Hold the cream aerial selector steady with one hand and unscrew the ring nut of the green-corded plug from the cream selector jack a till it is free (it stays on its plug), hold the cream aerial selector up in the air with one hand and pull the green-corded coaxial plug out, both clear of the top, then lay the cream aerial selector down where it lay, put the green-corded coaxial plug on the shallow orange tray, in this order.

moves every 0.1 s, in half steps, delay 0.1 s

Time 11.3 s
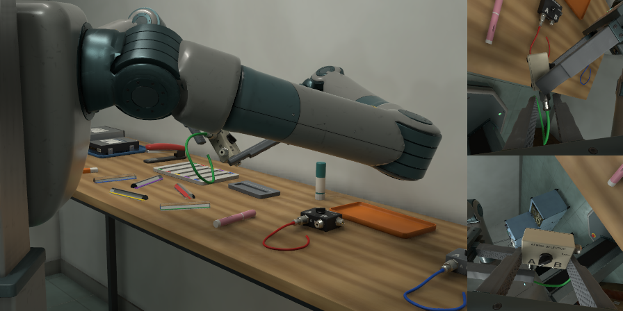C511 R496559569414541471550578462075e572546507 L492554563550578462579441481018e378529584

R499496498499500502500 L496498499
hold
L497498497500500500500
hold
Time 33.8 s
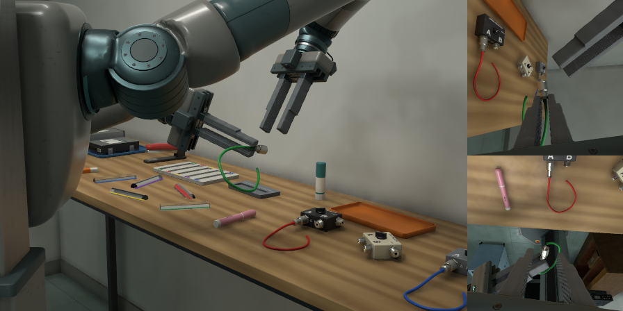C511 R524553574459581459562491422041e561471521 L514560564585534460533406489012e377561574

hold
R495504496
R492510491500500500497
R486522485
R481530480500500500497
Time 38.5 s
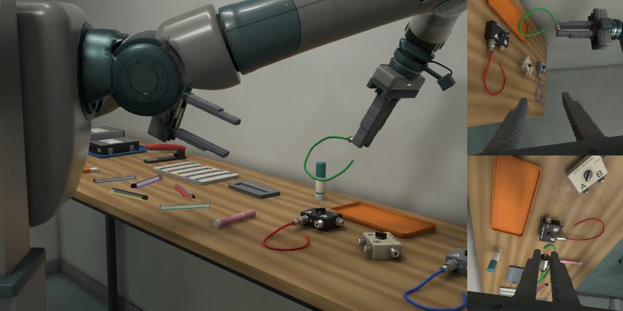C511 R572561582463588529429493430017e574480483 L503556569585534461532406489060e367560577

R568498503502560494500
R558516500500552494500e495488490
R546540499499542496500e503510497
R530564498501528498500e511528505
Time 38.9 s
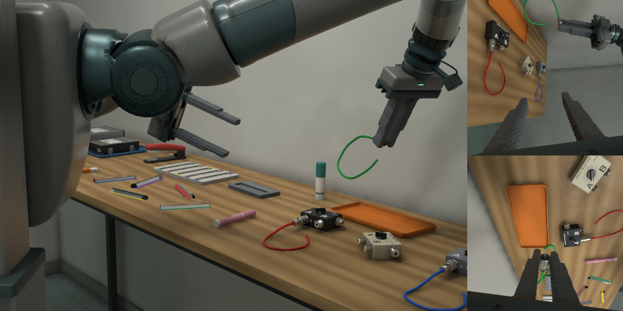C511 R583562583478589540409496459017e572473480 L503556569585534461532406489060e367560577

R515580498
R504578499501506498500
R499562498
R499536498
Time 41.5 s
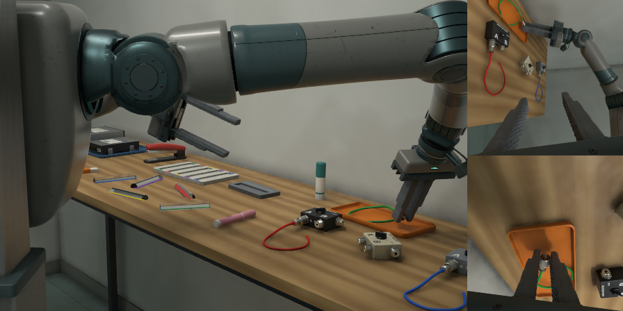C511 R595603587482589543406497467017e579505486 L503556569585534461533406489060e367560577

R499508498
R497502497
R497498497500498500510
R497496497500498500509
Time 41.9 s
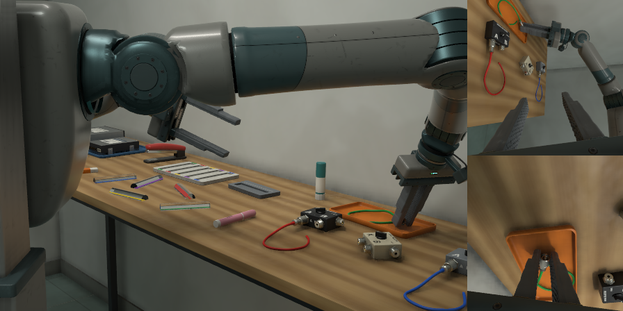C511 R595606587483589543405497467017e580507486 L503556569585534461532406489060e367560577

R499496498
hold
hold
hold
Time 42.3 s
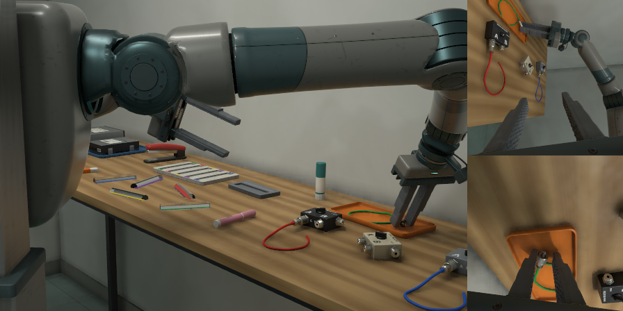C511 R596605587482589542406497467026e580508486 L503556569585534461532406489060e367560577

R497492495
R500486492500500500503
R502476486
R503464482500500500505
R505450476
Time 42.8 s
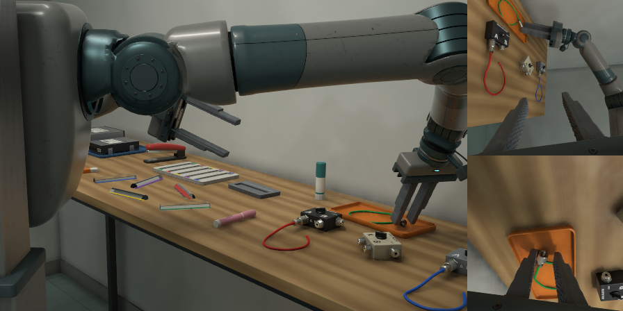C511 R596603586482589542406497467033e580505486 L503556569585534461532406489060e367560577

R508436473
R509424469
R510416467500500500503
R509418469
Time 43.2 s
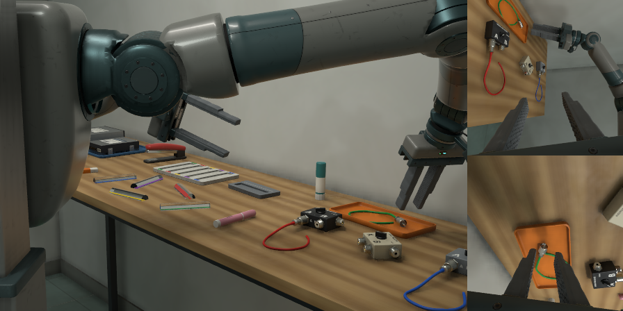C511 R598593581482589542406497467036e578495484 L503556569585534461532406489060e367560577

R508428471
R506446479
R503462484e493478494
R500478492
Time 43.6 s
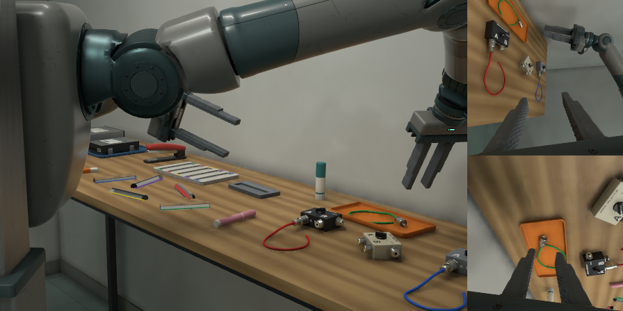C511 R599581577482589542406497467036e576486479 L503556569585534461532406489060e367560577

hold
hold
hold
hold
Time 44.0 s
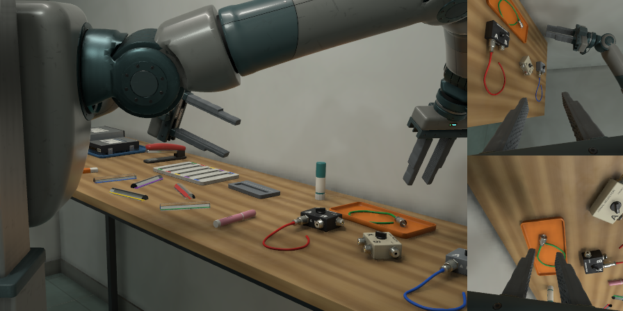C511 R600579577482589542406497467036e575483479 L503556569585534461532406489060e367560577

hold
hold
hold
hold
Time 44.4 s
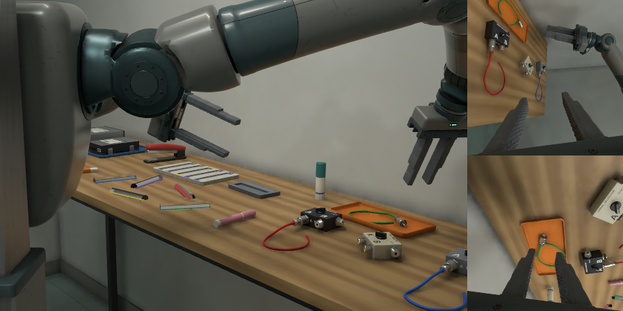C511 R600579577482589542406497467036e575483479 L503556569585534461532406489060e367560577

hold
hold
hold
hold
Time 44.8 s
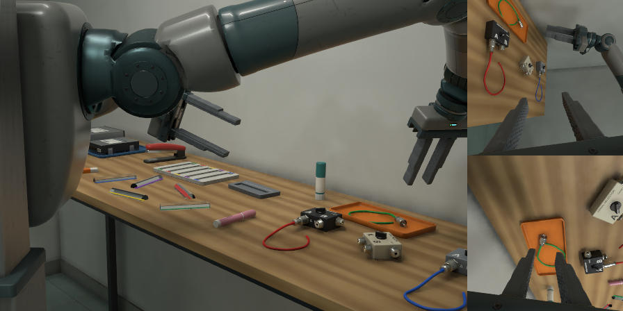C511 R600579577482589542406497467036e575483479 L503556569585534461532406489060e367560577

done
